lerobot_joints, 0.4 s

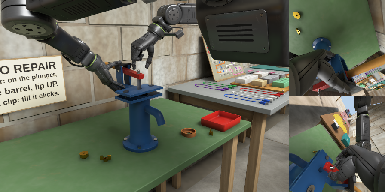R joints 83 29 -89 108 79 -49 -17, 465 51 306, 26 4 -97, -6 100 2, 25, tips 13 13 104, 13 65 105, 6 37 62, -8 34 55, -18 33 50. L joints 80 42 -102 80 139 -46 110, 571 79 261, 14 -99 -5, 12 -4 99, 81, tips 13 10 103, 19 -95 102, 3 -94 105, -10 -96 100, -24 -82 89. Torso joints 800. Base. Camera -193 462 414, 81 -52 -27, -55 -84 -2
{"right_j1.pos": 82.8, "right_j2.pos": 29.1, "right_j3.pos": -89.2, "right_j4.pos": 108.5, "right_j5.pos": 79.1, "right_j6.pos": -48.6, "right_j7.pos": -17.4, "right_grip.pos": 32, "right_thumb_x.pos": 12.6, "right_thumb_y.pos": 12.9, "right_thumb_z.pos": 104.0, "right_index_x.pos": 12.6, "right_index_y.pos": 65.1, "right_index_z.pos": 105.1, "right_middle_x.pos": 5.7, "right_middle_y.pos": 36.7, "right_middle_z.pos": 62.2, "right_ring_x.pos": -8.2, "right_ring_y.pos": 33.9, "right_ring_z.pos": 55.2, "right_little_x.pos": -18.1, "right_little_y.pos": 32.8, "right_little_z.pos": 50.1, "left_j1.pos": 79.8, "left_j2.pos": 42.5, "left_j3.pos": -101.6, "left_j4.pos": 79.9, "left_j5.pos": 138.6, "left_j6.pos": -46.0, "left_j7.pos": 110.1, "left_grip.pos": 100, "left_thumb_x.pos": 13.5, "left_thumb_y.pos": 9.9, "left_thumb_z.pos": 103.0, "left_index_x.pos": 18.8, "left_index_y.pos": -95.1, "left_index_z.pos": 101.7, "left_middle_x.pos": 3.5, "left_middle_y.pos": -93.9, "left_middle_z.pos": 105.1, "left_ring_x.pos": -9.5, "left_ring_y.pos": -96.1, "left_ring_z.pos": 100.0, "left_little_x.pos": -23.9, "left_little_y.pos": -82.2, "left_little_z.pos": 88.8, "t1.pos": 800.3, "forward.pos": 0.0, "left.pos": 0.0, "turn_left.pos": 0.0}

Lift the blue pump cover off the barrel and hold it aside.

{"right_j1.pos": 79.7, "right_j2.pos": 29.1, "right_j3.pos": -90.8, "right_j4.pos": 107.9, "right_j5.pos": 75.5, "right_j6.pos": -46.4, "right_j7.pos": -17.6, "right_grip.pos": 23, "right_thumb_x.pos": 12.6, "right_thumb_y.pos": 16.8, "right_thumb_z.pos": 104.0, "right_index_x.pos": 12.6, "right_index_y.pos": 61.7, "right_index_z.pos": 105.1, "right_middle_x.pos": 4.7, "right_middle_y.pos": 36.7, "right_middle_z.pos": 62.2, "right_ring_x.pos": -8.2, "right_ring_y.pos": 33.9, "right_ring_z.pos": 55.3, "right_little_x.pos": -17.9, "right_little_y.pos": 32.8, "right_little_z.pos": 50.1, "left_j1.pos": 79.9, "left_j2.pos": 42.4, "left_j3.pos": -101.4, "left_j4.pos": 79.6, "left_j5.pos": 139.5, "left_j6.pos": -47.0, "left_j7.pos": 110.5, "left_grip.pos": 96, "left_thumb_x.pos": 16.5, "left_thumb_y.pos": -33.1, "left_thumb_z.pos": 102.9, "left_index_x.pos": 16.1, "left_index_y.pos": -47.6, "left_index_z.pos": 106.0, "left_middle_x.pos": 4.3, "left_middle_y.pos": -61.9, "left_middle_z.pos": 104.9, "left_ring_x.pos": -9.7, "left_ring_y.pos": -73.7, "left_ring_z.pos": 104.8, "left_little_x.pos": -23.8, "left_little_y.pos": -82.1, "left_little_z.pos": 88.9, "t1.pos": 800.8, "forward.pos": 0.1, "left.pos": -0.2, "turn_left.pos": 0.0}
